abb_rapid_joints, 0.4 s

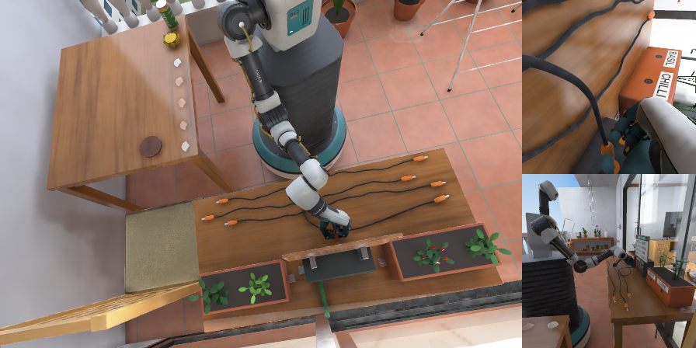R joints 37 3 83 23 -63 -94, 695 -223 45, 70 -33 -63, 31 94 -14, 3, tips 18 34 107, 18 59 109, 6 45 63, -10 43 56, -22 42 50. Torso joints 235. Base. Camera 748 -345 1020, -36 1 -93, 46 87 -17
MoveAbsJ [37.3,2.6,83.1,22.8,-62.6,-94.1], vmax, fine, tool0;
g_MoveTo 2.8;
Set_thumb [18.2,34.1,106.8];
Set_index [18.1,58.8,108.6];
Set_middle [6.1,45.0,63.0];
Set_ring [-10.4,43.0,55.6];
Set_little [-21.9,41.8,50.5];
Set_torso [235.2];
Set_base [0.0,0.0,0.0];

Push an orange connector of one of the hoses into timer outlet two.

MoveAbsJ [37.6,2.9,82.9,23.5,-62.9,-94.5], vmax, fine, tool0;
g_MoveTo 0.0;
Set_thumb [21.2,60.0,87.7];
Set_index [23.9,33.1,88.5];
Set_middle [6.1,44.3,62.6];
Set_ring [-10.6,43.3,55.4];
Set_little [-21.4,41.4,51.3];
Set_base [0.1,0.0,0.0];
